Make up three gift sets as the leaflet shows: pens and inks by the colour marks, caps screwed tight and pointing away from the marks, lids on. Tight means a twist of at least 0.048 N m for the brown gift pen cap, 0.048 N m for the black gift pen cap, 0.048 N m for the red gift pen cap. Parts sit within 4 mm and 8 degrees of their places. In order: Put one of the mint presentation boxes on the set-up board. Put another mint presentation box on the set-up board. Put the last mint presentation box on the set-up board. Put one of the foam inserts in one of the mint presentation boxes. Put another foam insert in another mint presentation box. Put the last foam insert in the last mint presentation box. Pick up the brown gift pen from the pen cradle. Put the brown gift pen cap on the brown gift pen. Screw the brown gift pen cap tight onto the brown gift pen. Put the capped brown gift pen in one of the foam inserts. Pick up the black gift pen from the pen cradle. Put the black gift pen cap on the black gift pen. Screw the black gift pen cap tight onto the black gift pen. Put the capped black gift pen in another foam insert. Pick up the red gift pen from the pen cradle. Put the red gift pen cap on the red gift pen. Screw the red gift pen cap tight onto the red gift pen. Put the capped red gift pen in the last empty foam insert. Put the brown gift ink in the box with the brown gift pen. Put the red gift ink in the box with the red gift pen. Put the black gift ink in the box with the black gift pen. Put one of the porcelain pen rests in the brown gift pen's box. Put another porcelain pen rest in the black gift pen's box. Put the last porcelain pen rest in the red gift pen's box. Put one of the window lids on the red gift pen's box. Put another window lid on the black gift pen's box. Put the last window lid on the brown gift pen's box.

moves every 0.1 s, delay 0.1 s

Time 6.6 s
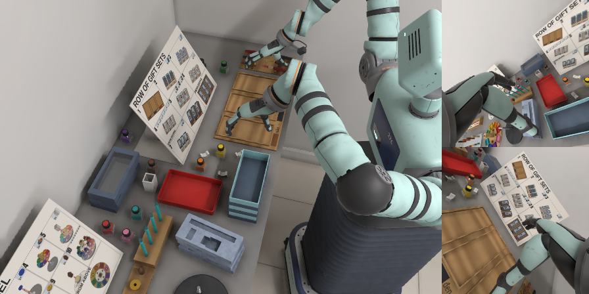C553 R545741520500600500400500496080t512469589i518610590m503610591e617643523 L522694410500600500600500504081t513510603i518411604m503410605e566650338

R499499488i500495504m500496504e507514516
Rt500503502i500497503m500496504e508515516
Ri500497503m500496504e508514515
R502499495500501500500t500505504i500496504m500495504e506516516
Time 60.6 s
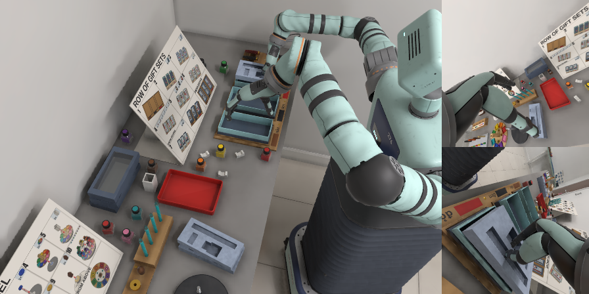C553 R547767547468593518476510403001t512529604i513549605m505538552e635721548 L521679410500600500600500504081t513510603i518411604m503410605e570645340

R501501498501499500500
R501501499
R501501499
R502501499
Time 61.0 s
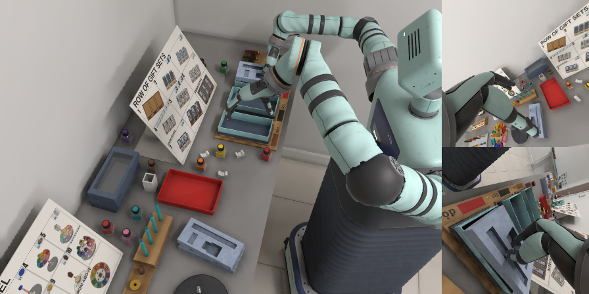C553 R547769547468593518477511403001t512529604i513549605m505538552e634722548 L521679410500600500600500504081t513510603i518411604m503410605e570645340

R504500498
hold
R502500498500500499500
R501501499499500497500
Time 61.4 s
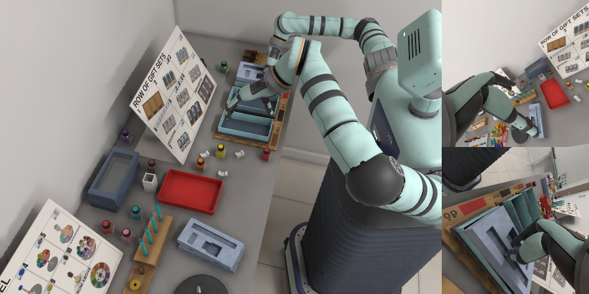C553 R548769547468593518477511403001t512529604i513549605m505538552e635722548 L521679410500600500600500504081t513510603i518411604m503410605e570645340

R500500499499500497500
R499499497
R500499496
R500499497498500500500
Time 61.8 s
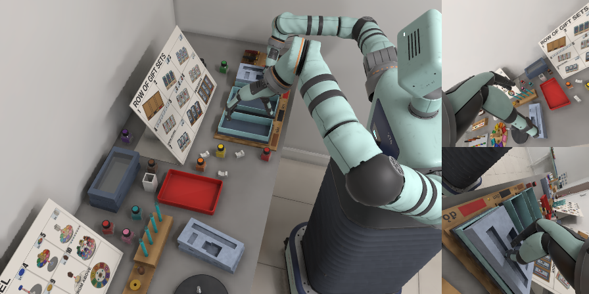C553 R547770546471594517477511403001t512529604i513549605m505538552e633721548 L521679410500600500600500504081t513510603i518411604m503410605e570645340

R501500499496500501500
R501501501495500502500
R501502501494500502500
R501502501495500501500
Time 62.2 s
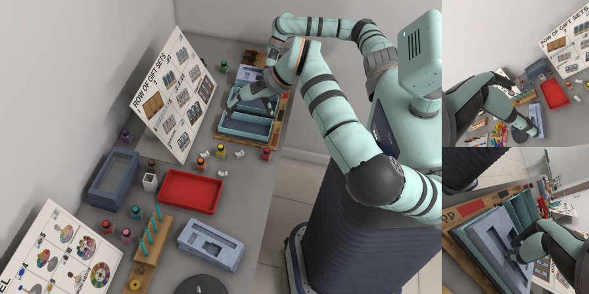C553 R547771546470595511477504403001t512529604i513549605m505538552e633723548 L521679410500600500600500504081t513510603i518411604m503410605e570645340

R502503501497500501500
hold
hold
R501498499500500500500
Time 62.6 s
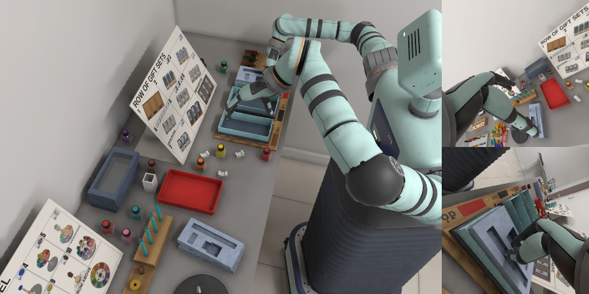C553 R547773546469595507477500403001t512529604i513549605m505538552e633725547 L521679410500600500600500504081t513510603i518411604m503410605e570645340

hold
hold
R501502499
R501506499
R501509499
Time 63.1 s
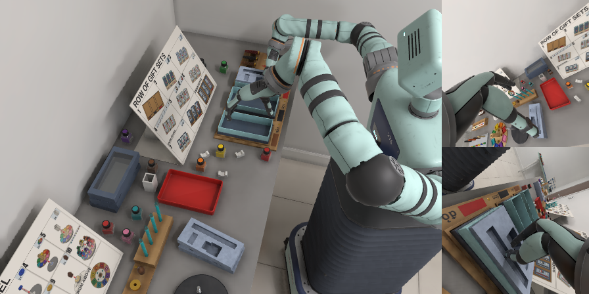C553 R547774546469595507477500403001t512529604i513549605m505538552e633726547 L521679410500600500600500504081t513510603i518411604m503410605e570645340

R501511499
R501509499
R501505499t500507498i501492498
R501501499t500502499i500497499
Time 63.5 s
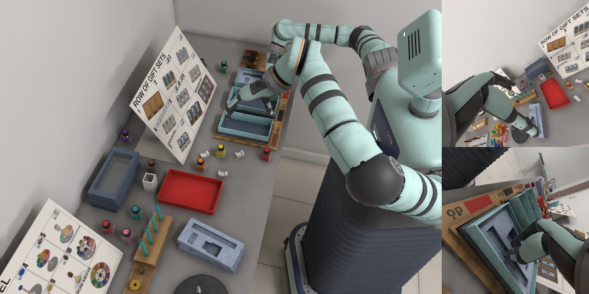C553 R547779546469595507477500403002t512529604i513549606m505538552e632729546 L521679410500600500600500504081t513510603i518411604m503410605e570645340

R501499499t500499500i500501500
Rt500499500i500501500
Rt500498500i500502500
Rt501497500i500502500
Rt500496500i499503500
hold
Rt501496500
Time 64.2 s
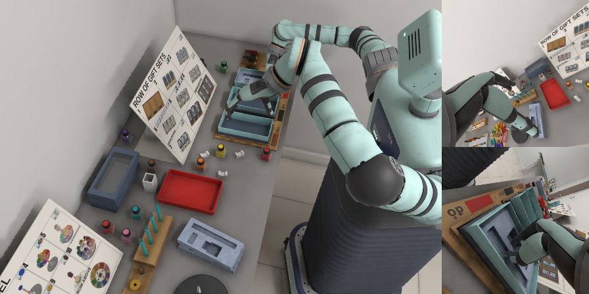C553 R547779546469595507477500403006t512526604i513553606m505538552e632729546 L521679410500600500600500504081t513510603i518411604m503410605e570645340

hold
Rt501497500
hold
Rt501498501
Rt501499501
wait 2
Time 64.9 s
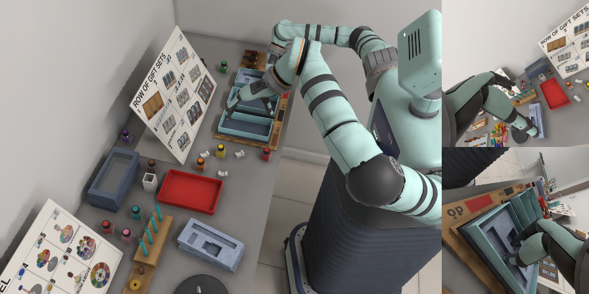C553 R547779546469595507477500403009t512524604i513554606m505538552e632729546 L521679410500600500600500504081t513510603i518411604m503410605e570645340

R501496500
R501492499
R500483497t500501500
R500475494m500500502
R497473482499501499500m500497504
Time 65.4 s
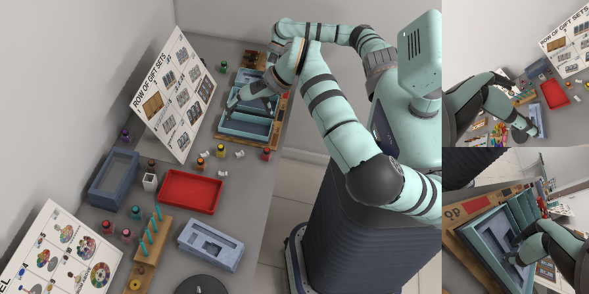C553 R547775546469595507477500403010t513523605i513554606m505538552e633726547 L521679410500600500600500504081t513510603i518411604m503410605e570645340

R493476469499501498500m500500505
R489484456499502498500m500498505
R487490447499502498500m500501506
R486493443499502497500
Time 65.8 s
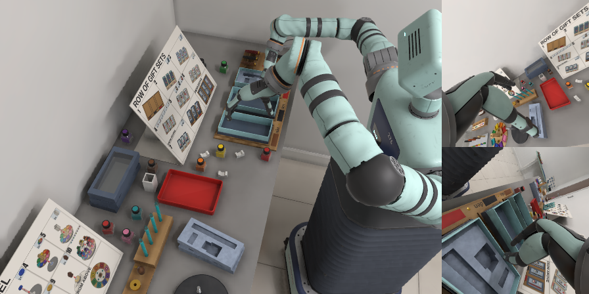C553 R543767531472596507474500403008t513524605i513554606m505536558e630721548 L521679410500600500600500504081t513510603i518411604m503410605e570645340

R486494442499502497500
R486495442499502498500m500500502
R487496442498503498500
R487496442498503498500
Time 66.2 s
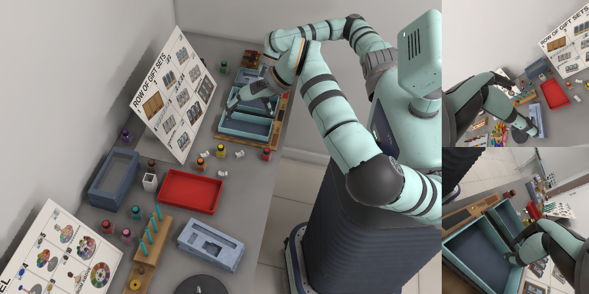C553 R536765506477597508471501404008t513524605i513554606m505536562e617719549 L521679410500600500600500504081t513510603i518411604m503410605e570645340

R486496442498502498500
R485497442498502498500
R485497442498502498500e455523480
R486497441498502498500e454526474
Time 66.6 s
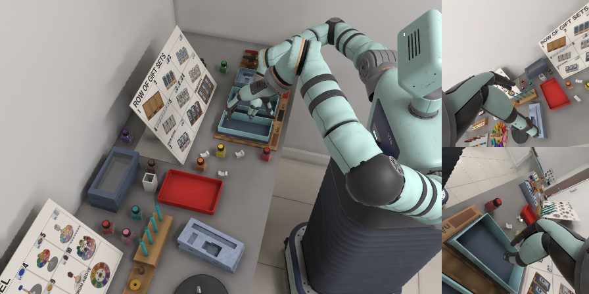C553 R531765484481598507468500405008t513524605i513554606m505536562e603722546 L521679410500600500600500504081t513510603i518411604m503410605e570645340

R486498441498502498500e454524469
R486498441498503498500e455520464
R486498441499503498500e457517460
R486499441499502498500e459515456
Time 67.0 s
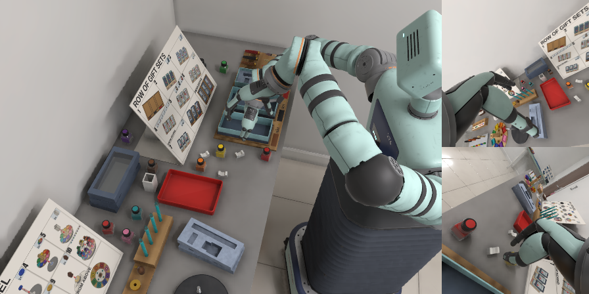C553 R523765456486599506463500407008t513524605i513554606m505536562e579733529 L521679410500600500600500504081t513510603i518411604m503410605e570644340

R486500441499502498500e462513454
R486500441498502498500e466510452
R486500441498503498500e470507449
R486501442499503498500e474505448
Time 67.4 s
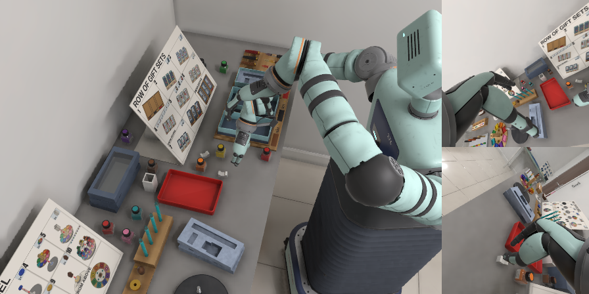C553 R517765434490599504461500408008t513524605i513554606m505536562e567737514 L521679410500600500600500504081t513510603i518411604m503410605e570645340

R487501442499502498500e478503446
R487502442498502498500
R486502442498503499500
R486503442499503499500
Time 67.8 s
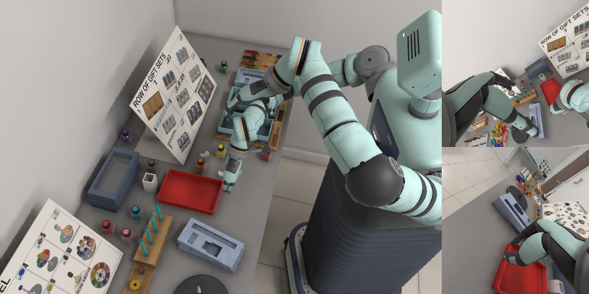C553 R510766408495600503457500410008t513524605i513554606m505536562e556738491 L521679409500600500600500504081t513510603i518411604m503410605e570644340

R487503442498502498500
R488505444498502498500
R488505449499502499500
R491504461499502500500
